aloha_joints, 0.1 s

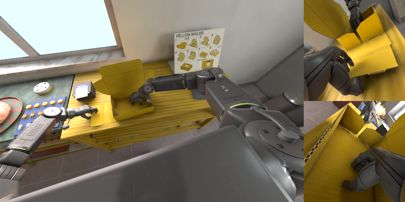R joints 66 29 -101 83 89 -31 -28, 492 -22 15, 0 0 -100, 25 97 0, 37, tips 15 14 105, 18 64 106, 3 64 105, -10 64 102, -23 66 92. L joints 32 49 -49 67 120 -57 -83, 494 266 9, 0 -31 -95, -39 87 -29, 17, tips 13 -18 91, 14 -60 91, 5 -36 62, -8 -34 55, -18 -33 50. Torso joints 796. Base. Head -17 58. Camera 114 -18 632, 51 -16 -85, -29 -96 0
[0.554, 0.863, -0.854, 1.173, 2.100, -0.997, -1.457, 0.22, 0.013, -0.018, 0.091, 0.014, -0.060, 0.091, 0.005, -0.036, 0.062, -0.008, -0.034, 0.055, -0.018, -0.033, 0.050, 1.159, 0.507, -1.762, 1.449, 1.545, -0.546, -0.481, 0.46, 0.015, 0.014, 0.105, 0.018, 0.064, 0.106, 0.003, 0.064, 0.105, -0.010, 0.064, 0.102, -0.023, 0.066, 0.092, 0.796, 0.000, 0.000, 0.000, -0.296, 1.013]

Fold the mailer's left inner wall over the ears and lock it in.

[0.589, 0.917, -0.893, 1.288, 2.103, -0.959, -1.362, 0.20, 0.013, -0.019, 0.091, 0.014, -0.060, 0.091, 0.005, -0.036, 0.063, -0.008, -0.034, 0.055, -0.017, -0.033, 0.050, 1.135, 0.492, -1.767, 1.410, 1.558, -0.544, -0.521, 0.44, 0.007, 0.017, 0.104, 0.019, 0.062, 0.106, 0.003, 0.067, 0.107, -0.010, 0.064, 0.102, -0.023, 0.066, 0.092, 0.795, 0.000, 0.000, 0.000, -0.298, 1.011]
